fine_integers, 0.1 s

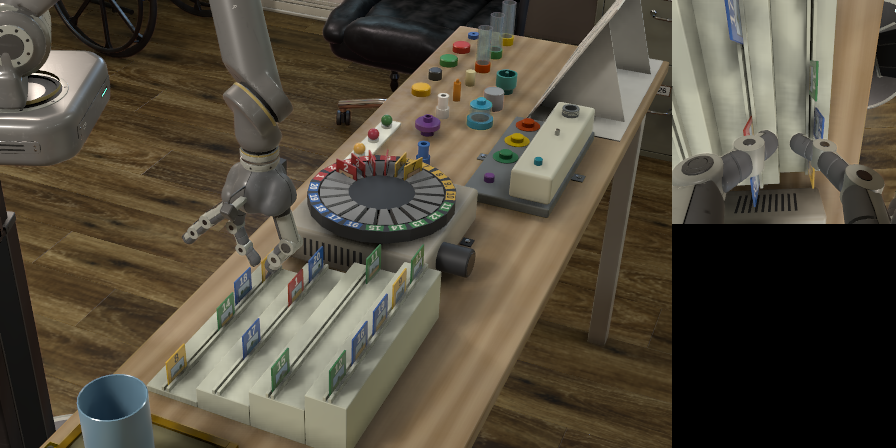R 459 -120 130, -2 1 -100, -89 45 2, 11, tips 0 -18 176, 30 124 157, 0 16 178, -30 125 157. Base. Camera 678 -1537 1104, -6 84 -54, 100 7 0
45879,-11995,12953,16425,-26692,-289,1134,0,-1838,17592,3034,12405,15730,0,1625,17806,-3034,12481,15693,0,0,0

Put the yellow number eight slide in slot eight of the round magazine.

42880,-16240,12255,16768,-26471,-199,1190,0,-1882,17608,3034,12434,15704,0,1680,17856,-3034,12482,15711,-10,0,-1
